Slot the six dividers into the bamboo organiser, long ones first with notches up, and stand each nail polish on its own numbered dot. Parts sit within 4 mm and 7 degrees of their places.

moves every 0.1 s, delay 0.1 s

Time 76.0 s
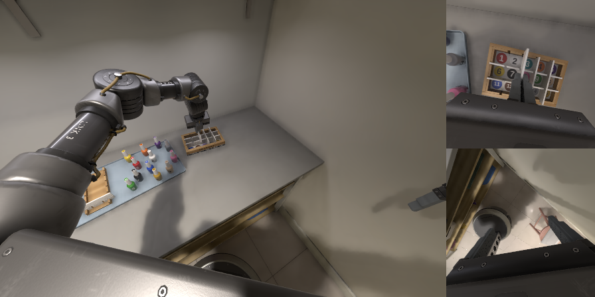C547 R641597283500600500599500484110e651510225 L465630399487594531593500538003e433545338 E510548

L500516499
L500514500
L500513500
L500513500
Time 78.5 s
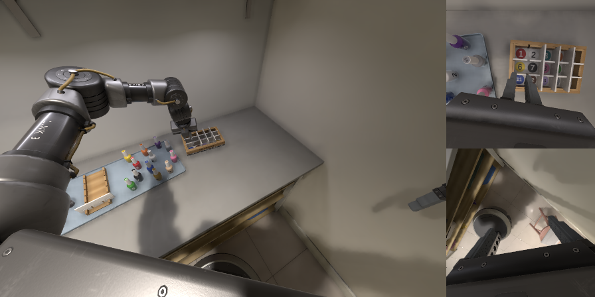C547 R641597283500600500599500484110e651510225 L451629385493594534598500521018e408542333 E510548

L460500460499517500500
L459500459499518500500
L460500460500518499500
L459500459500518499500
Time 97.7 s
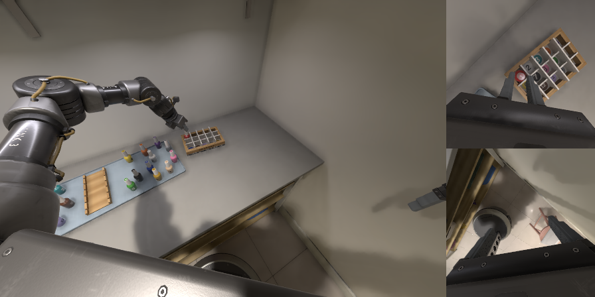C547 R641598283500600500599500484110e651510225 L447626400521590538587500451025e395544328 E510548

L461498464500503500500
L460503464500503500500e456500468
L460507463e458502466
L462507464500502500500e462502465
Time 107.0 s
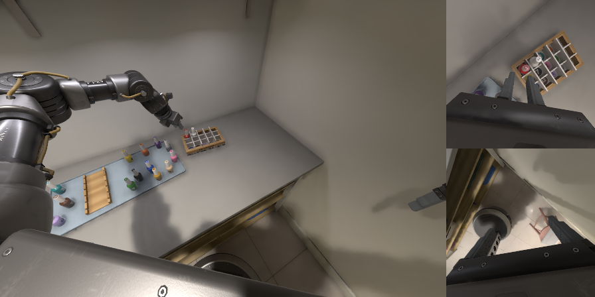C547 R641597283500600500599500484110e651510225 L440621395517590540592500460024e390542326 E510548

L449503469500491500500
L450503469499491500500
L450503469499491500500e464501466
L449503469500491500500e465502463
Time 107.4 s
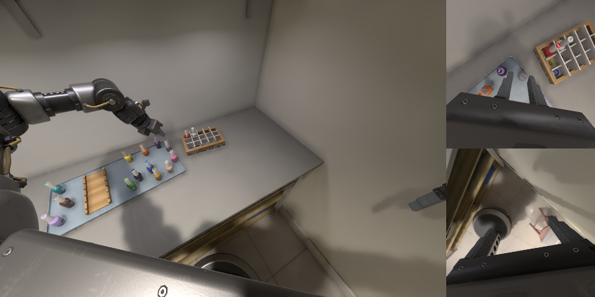C547 R641597283500600500599500484110e651510225 L419622382512590542596500472030e372543312 E510548

L450503470500491500500e467502460
L449504469500491500500
L450503470500491500500
L449503469499490500500
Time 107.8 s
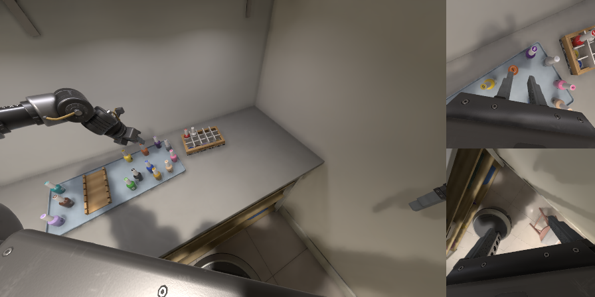C547 R641597283500600500599500484110e651510225 L398623369507590544599500484030e358544295 E510548

L450503469499490500500
L450503469500491500500
L450503469500491500500
L449502469500491500500
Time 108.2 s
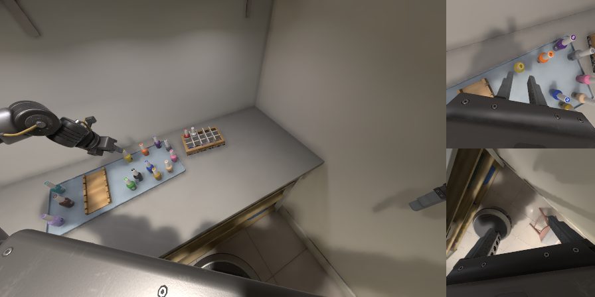C547 R641597283500600500599500484110e651510225 L377624356501590544600500498030e348548276 E510548

L449503469500491500500
L450503469500491500500
L450503470500491500500
L449503469500491501500
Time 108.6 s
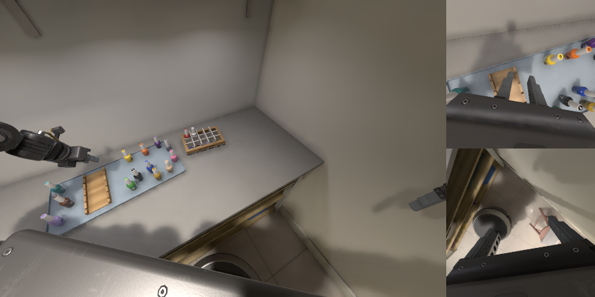C547 R641597283500600500599500484110e651510225 L356625344496590544599499511030e343552257 E510548

L449503469500491501500e499509466
L449503469500491500500e500510468
L451503470500491500500e501508471
L457503473499493500500e501504478
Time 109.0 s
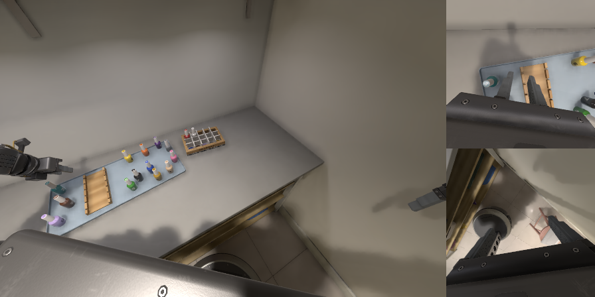C547 R641597283500600500599500484110e651510225 L337627332491590543598500522030e342556242 E510548

L467501480500495500500e501502485
L478501487500497501500e501502490
L488500493500498501500
L496500498
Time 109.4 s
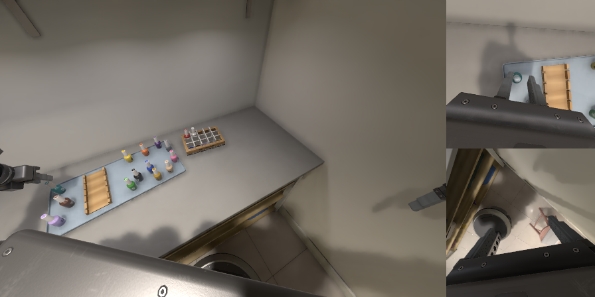C547 R641597283500600500599500484110e651510225 L322627323487590542595500530030e343557235 E510548

L499501500
L500502500
hold
L500501500
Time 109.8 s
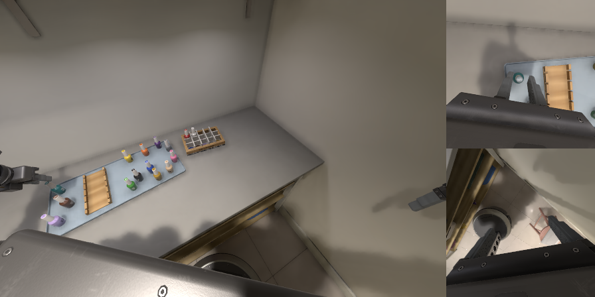C547 R641597283500600500599500484110e651510225 L322628322487590542595500530030e343557234 E510548

hold
hold
L500501500
L500505501
L499510501
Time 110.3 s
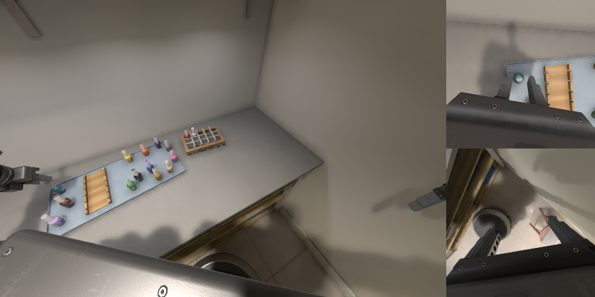C547 R641597283500600500599500484110e651510225 L322628323487590542595500530030e343557234 E510548

L499515501
L500517500
L501513500
L500508500
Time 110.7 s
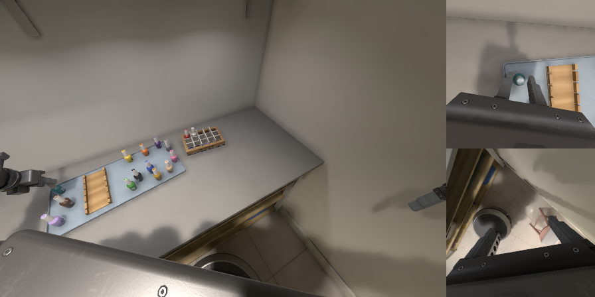C547 R641597283500600500599500484110e652510225 L321635323487590542595500530030e343558235 E510548

hold
L500501500
hold
L500500500500500500470
hold
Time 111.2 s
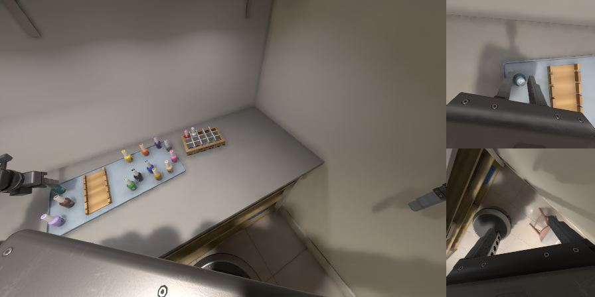C547 R641597283500600500599500484110e651510225 L321636323487590542595500530030e343558236 E510548

hold
hold
L500495499
L500487499
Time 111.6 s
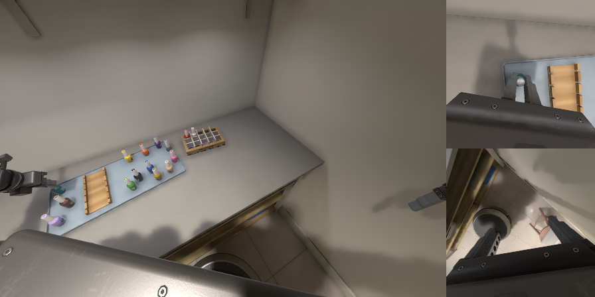C547 R641597283500600500599500484110e651510225 L321636323487590542595500530016e343558236 E510548

L501474500e500499498
L503460502e500498499
L511454507500501500500e499494505
L523456514500503500500e498487512
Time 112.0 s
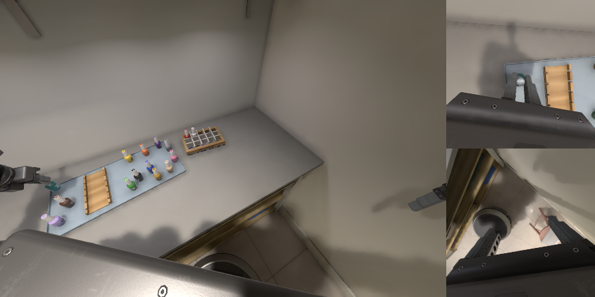C547 R641597283500600500599500484110e652510225 L322626323487590542595500530015e343557235 E510548

L535466522500505500500e498486518
L544478527500507500500
L548489529500508500500
L549495530499508500500
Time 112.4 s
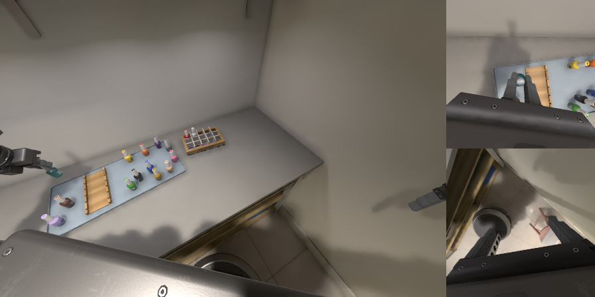C547 R641597283500600500599500484110e651510225 L335612331489590543597500524015e342553241 E510548

L550498529500508499500
L550498530500508499500
L550498529500508500500
L550498529500508500500
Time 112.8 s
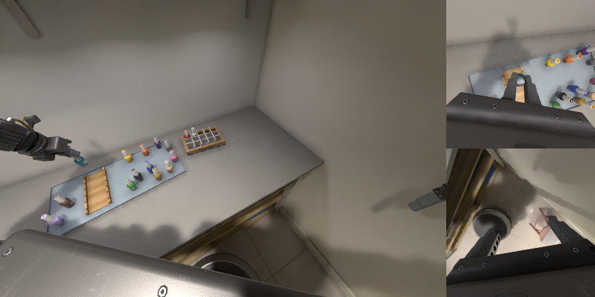C547 R641597283500600500599500484110e652510225 L355610343494590543599500513015e343550255 E510548

L549499529500508500500
L549498530500509500500
Re500500500 L549498529500509500500e515492542
L549498529500509499500
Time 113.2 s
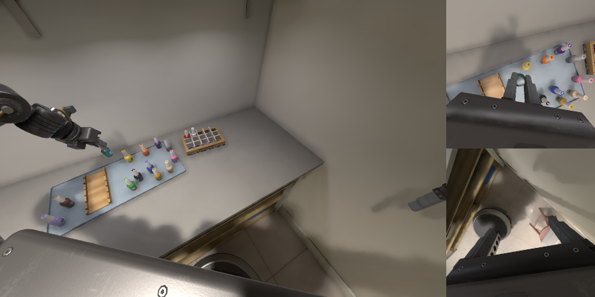C547 R641597283500600500599500484110e651510225 L376610356499590544600501501015e347548273 E510548

L549497529501508499500
L549498528500508500500
L549498529500508500500
L549498530500509500500
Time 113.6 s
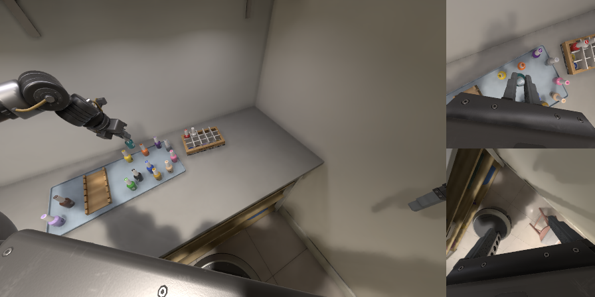C547 R641597283500600500599500484110e651510225 L396609368505590543599500489015e355545291 E510548

L550498530501509500500e530492538
L550498529501509500500e532494537
L549497528500508500500e534495535
L549498528500508500500
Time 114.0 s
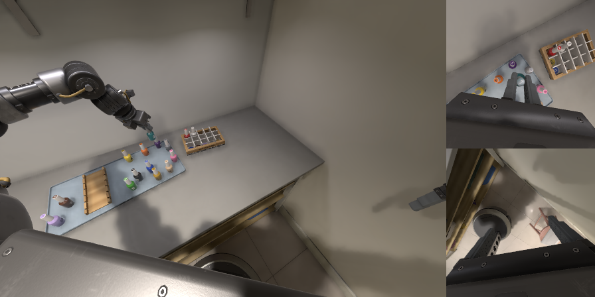C547 R641597283500600500599500484110e651510225 L417608380510590543597500477015e368542308 E510548

L548499529500508500500
L549497530501508500500
L549498529501508500500
L548499528500507500500
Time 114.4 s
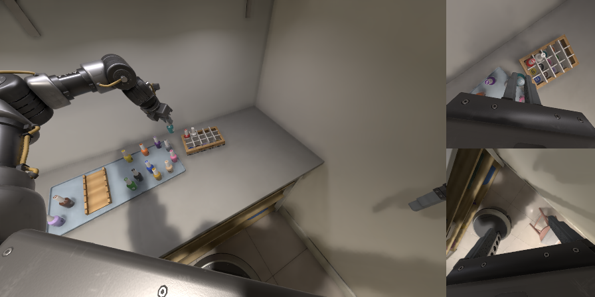C547 R641597283500600500599500484110e651510225 L437608393515590541594500465015e384541322 E510548

L548501528500507500500
L547504527501507500500
L541506524501506499500
L530507518500504500500
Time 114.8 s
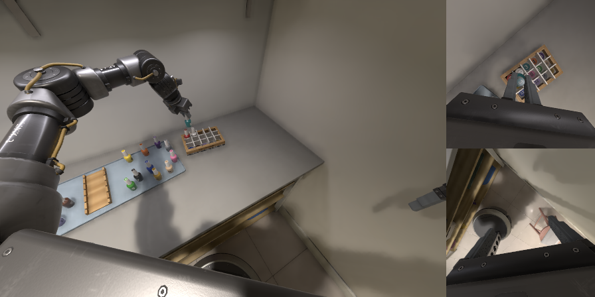C547 R641597283500600500599500484110e651510225 L457608404519590539590500456015e404541332 E510548

L518506511500503500500
L510505505
L503503502
L500501501
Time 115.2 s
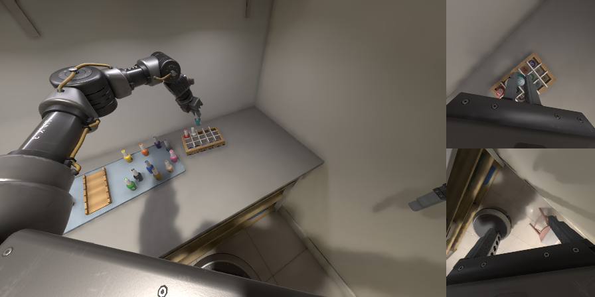C547 R641597283500600500599500484110e651510225 L467611410521590538587500451015e415542335 E510548

L500501500
L500501500
hold
hold
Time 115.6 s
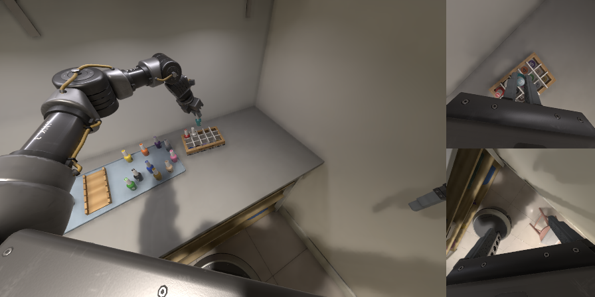C547 R641597283500600500599500484110e651510225 L467612410521590538587500451015e415543336 E510548

hold
L500507500
L500516500
L501527500
L501533500
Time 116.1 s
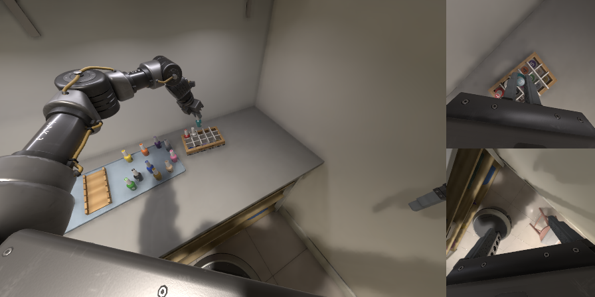C547 R641597283500600500599500484110e651510225 L467615410521590538587500451015e416545336 E510548

L501533500
L500529500
L500524500501500500500
L500519500
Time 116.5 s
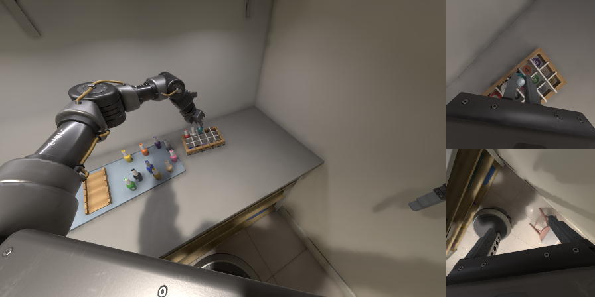C547 R641597283500600500599500484110e651510225 L467628410521590538587500451015e417553336 E510548

L500512500
L499507499
hold
L499501500
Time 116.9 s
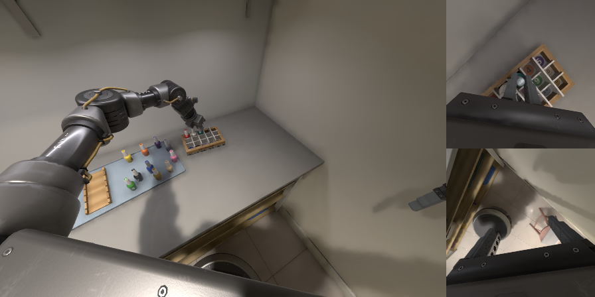C547 R641597283500600500599500484110e651510225 L467634411521590539587500451016e417556336 E510548

hold
hold
L500501500499500500510
L500501500499500500509
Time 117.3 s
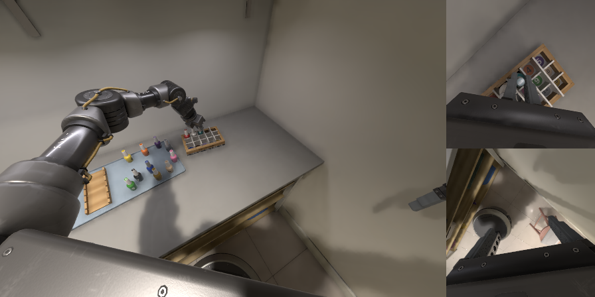C547 R641597283500600500599500484110e651510225 L467634411521590539587500451015e417556336 E510548

hold
hold
L500495500
L500487500
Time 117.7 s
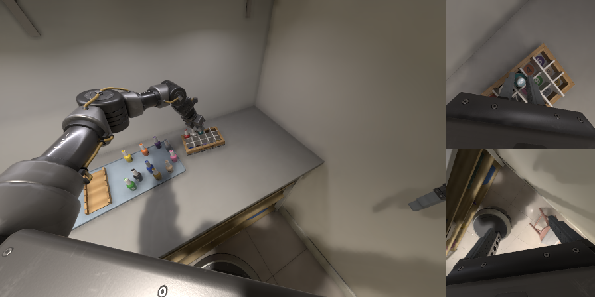C547 R641597283500600500599500484110e651510225 L467634410521590538587500451024e417556336 E510548

L497477498
L491469496
L480468491500499500506
L466476484500498500500
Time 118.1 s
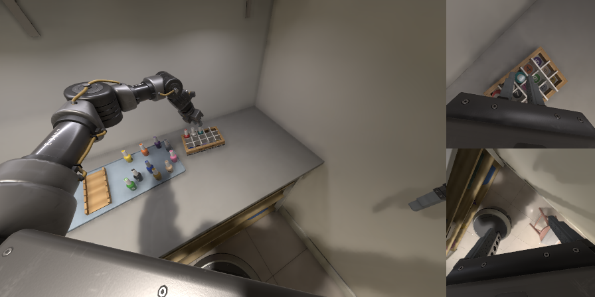C547 R641597283500600500599500484110e651510225 L465624409521590538587500451024e414551335 E510548

L454488478500497500500
L449498477500497500500
L448504476500497500500
L450507476500497500500
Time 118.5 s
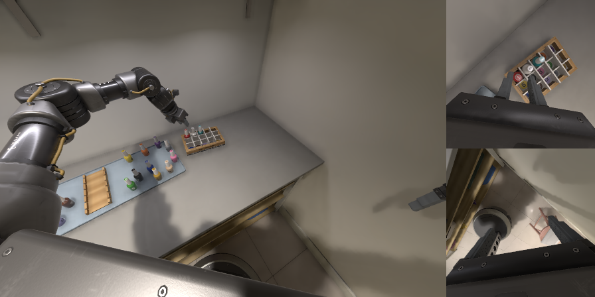C547 R641597283500600500599500484110e652510225 L446620401520590540589500455030e396548329 E510548

L450507476499497500500
L449508477499497500500
L450508477500497500500
L450508476500497500500
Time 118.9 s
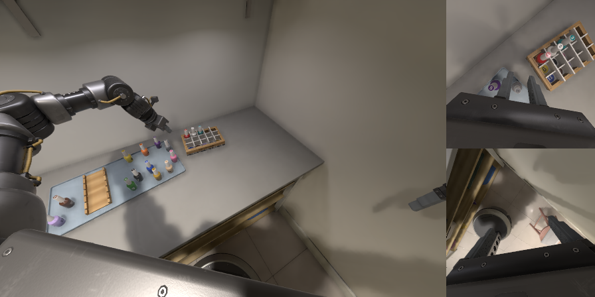C547 R641597283500600500599500484110e651510225 L425623391518590540591500459030e377550317 E510548

L450508477500497500500
L451508477500498500500
L458507480500498500500
L467504485500498500500
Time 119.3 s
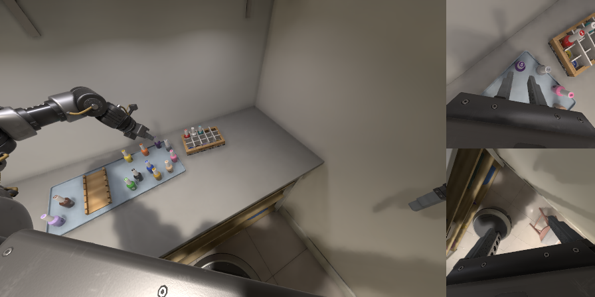C547 R641597283500600500599500484110e651510225 L407626382516590541593500462030e363552303 E510548

L480503491
L489502495e495495494
L496501498e499496499
L499501499
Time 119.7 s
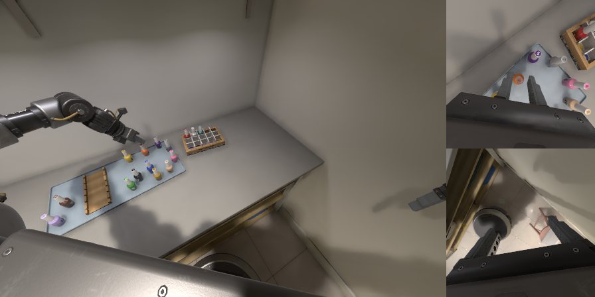C547 R641597283500600500599500484110e651510225 L397627377516590541593500464030e358552296 E510548

L499502499
hold
L500501500
hold
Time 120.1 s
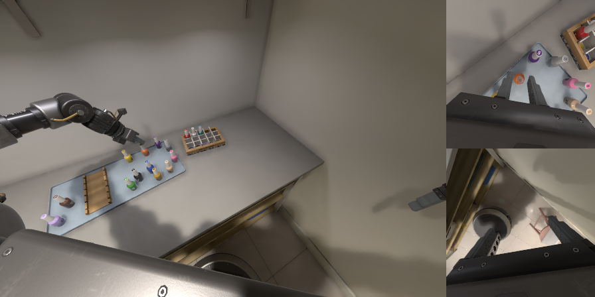C547 R641597283500600500599500484110e651510225 L397628377516590541593500464030e358551296 E510548

hold
hold
L500505500
L501511499
L501516499
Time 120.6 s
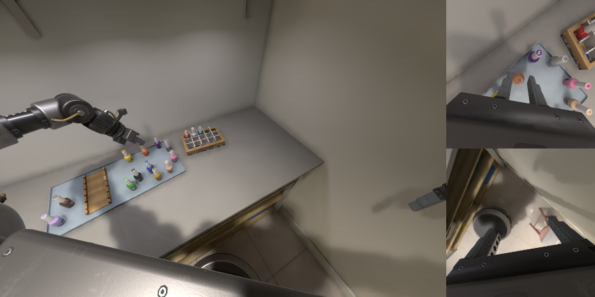C547 R641597283500600500599500484110e651510225 L397629377516590541593500464030e358552296 E510548

L501517500
L500513500
L500508500
hold
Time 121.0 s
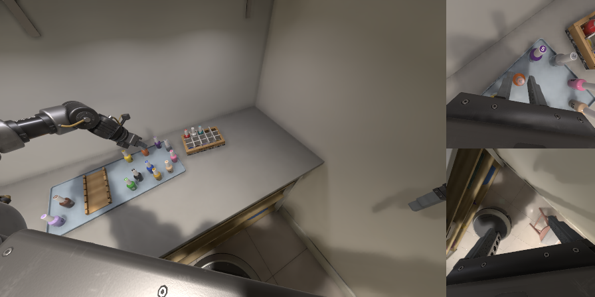C547 R641597283500600500599500484110e651510225 L397635377516590541593500464030e359554297 E510548

hold
hold
L500500500500499500470
hold
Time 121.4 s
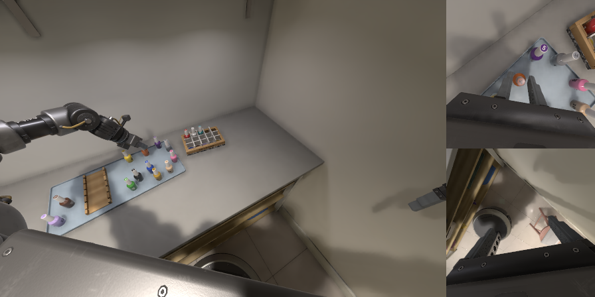C547 R641597283500600500599500484110e651510225 L397636377516590541593500464030e359554297 E510548

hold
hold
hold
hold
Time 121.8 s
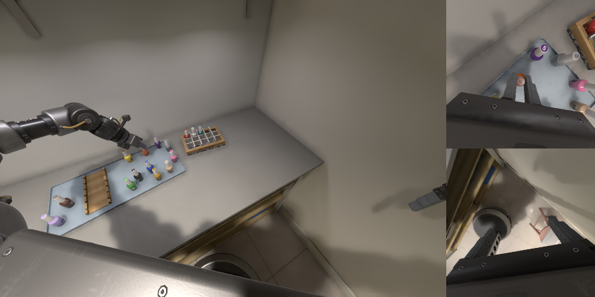C547 R641597283500600500599500484110e651510225 L397636377515590541594500465016e359555297 E510548

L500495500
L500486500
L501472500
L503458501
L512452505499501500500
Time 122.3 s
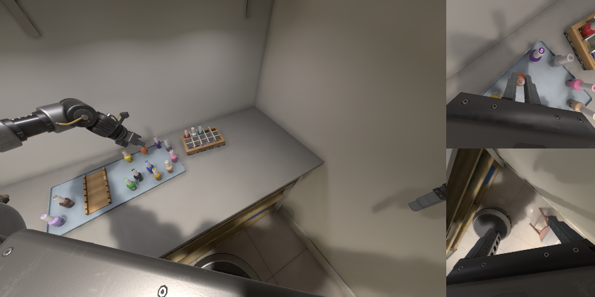C547 R641597283500600500599500484110e652510225 L397630377515590541594500465016e358553296 E510548

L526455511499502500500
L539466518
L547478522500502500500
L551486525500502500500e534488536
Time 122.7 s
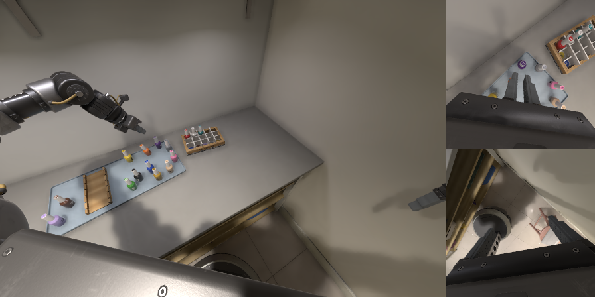C547 R641597283500600500599500484110e652510225 L406613381516590541593500463006e363546303 E510548

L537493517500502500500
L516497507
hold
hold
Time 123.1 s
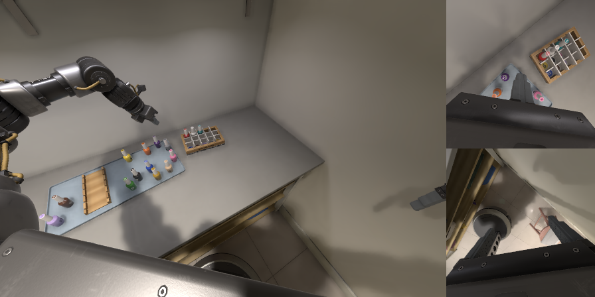C547 R641596283500600500599500484110e651509225 L421608388517590540592500461000e372542312 E510548

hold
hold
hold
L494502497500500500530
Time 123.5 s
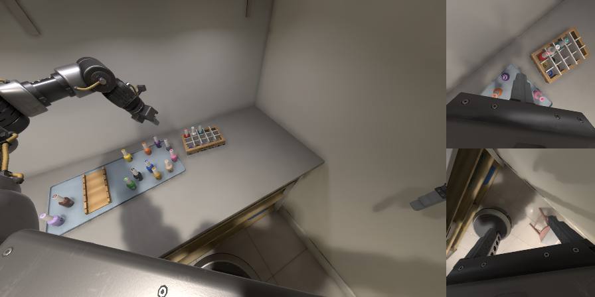C547 R641596283500600500599500484110e651509225 L421608388517590540592500461000e372542312 E510548

L486507493
L476517488
L469526485
L466531483500499500500
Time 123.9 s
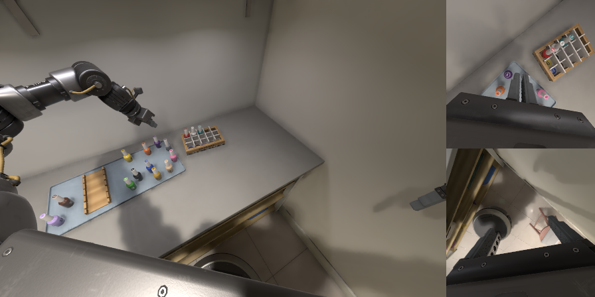C547 R641596283500600500599500484110e651509225 L416611386517590540592500461013e368544309 E510548

L467531483
L473525486
L481518490
L490510495
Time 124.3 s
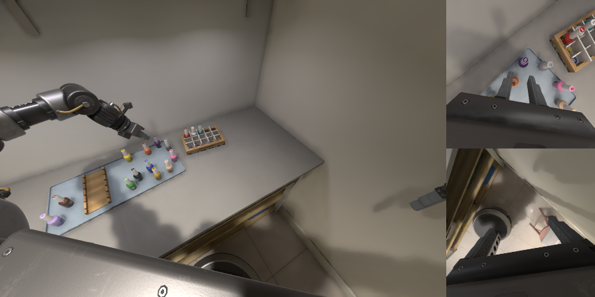C547 R641596283500600500599500484110e651510225 L403623379517590540592500462030e360550300 E510548

L495505498
L497502499
L499502499
L500502500
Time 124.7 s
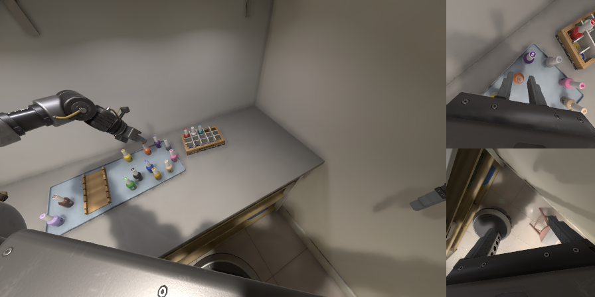C547 R641596283500600500599500484110e651510225 L400626378517590540592500461030e359551297 E510548

hold
hold
hold
L501505500
L501511500
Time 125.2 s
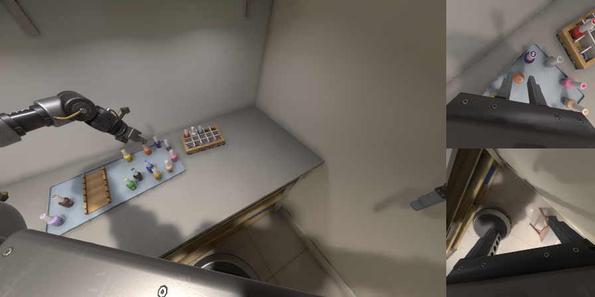C547 R641596283500600500599500484110e651509225 L400627378517590540592500462030e359551297 E510548

L500517500
L500518500
L500514500
L500507500
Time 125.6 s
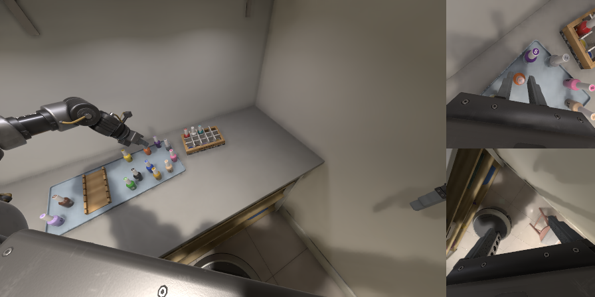C547 R641596283500600500599500484110e651509225 L400633378517590540592500462030e359554298 E510548

L500503500
hold
hold
L500499500500500500470
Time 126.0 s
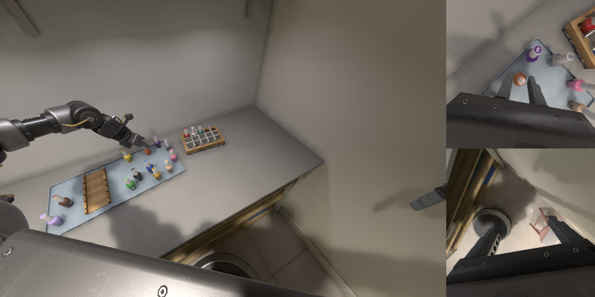C547 R641596283500600500599500484110e651509225 L400635378517590540592500462030e360554298 E510548

hold
hold
hold
L500500500
hold
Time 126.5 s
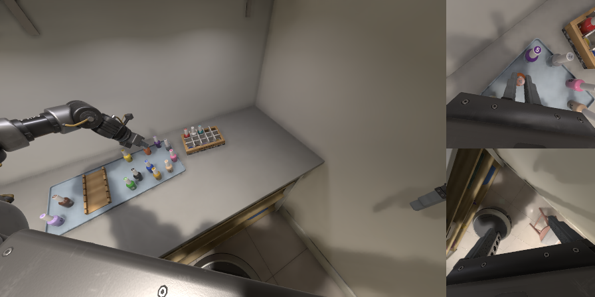C547 R641596283500600500599500484110e651509225 L400635378517590540592500462016e360554298 E510548

L500499500
L500491500
L501481500
L502466501
Re500500500 L505455502e500480501
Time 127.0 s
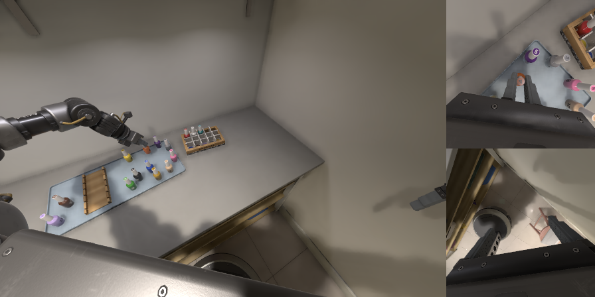C547 R641596283500600500599500484110e651509225 L400631378517590541592500462016e359553298 E510548

L515452507
L528458513500501500500
L540470519499502500500
L547481523
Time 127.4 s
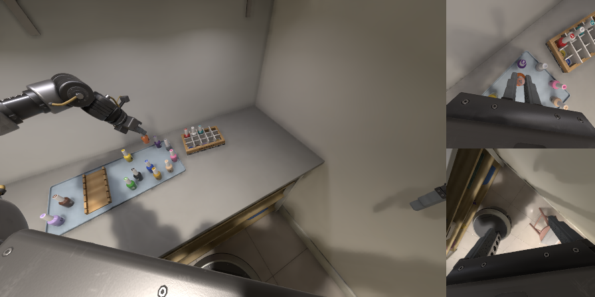C547 R641596283500600500599500484110e651509225 L406613381517590541592500461016e362546302 E510548

L550490524500502501500
L552494524501502500500
L551495524501502500500
L551496524500502500500
